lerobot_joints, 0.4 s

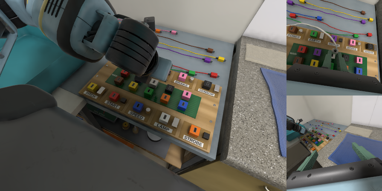R joints 95 111 -53 126 -30 42 -51, 413 -354 1101, 59 70 -40, 77 -64 1, 110. L joints 132 41 -98 135 59 -87 97, 479 144 948, 60 2 -80, 2 -100 0, 17. Torso joints 363. Base. Head 28 55. Camera 193 34 1253, 51 27 -82, 47 -88 0
{"right_j1.pos": 94.7, "right_j2.pos": 111.0, "right_j3.pos": -53.2, "right_j4.pos": 126.4, "right_j5.pos": -29.8, "right_j6.pos": 41.6, "right_j7.pos": -51.4, "right_grip.pos": 100, "left_j1.pos": 132.2, "left_j2.pos": 40.7, "left_j3.pos": -98.2, "left_j4.pos": 134.6, "left_j5.pos": 59.3, "left_j6.pos": -87.4, "left_j7.pos": 97.2, "left_grip.pos": 15, "t1.pos": 362.6, "forward.pos": 0.0, "left.pos": 0.0, "turn_left.pos": 0.0, "pan.pos": 28.0, "tilt.pos": 55.1}

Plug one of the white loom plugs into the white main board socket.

{"right_j1.pos": 94.6, "right_j2.pos": 111.0, "right_j3.pos": -53.3, "right_j4.pos": 126.5, "right_j5.pos": -29.8, "right_j6.pos": 41.5, "right_j7.pos": -51.4, "right_grip.pos": 100, "left_j1.pos": 131.6, "left_j2.pos": 40.6, "left_j3.pos": -98.7, "left_j4.pos": 134.9, "left_j5.pos": 58.5, "left_j6.pos": -87.8, "left_j7.pos": 97.6, "left_grip.pos": 0, "t1.pos": 362.6, "forward.pos": 0.0, "left.pos": 0.0, "turn_left.pos": 0.0, "pan.pos": 28.0, "tilt.pos": 55.0}
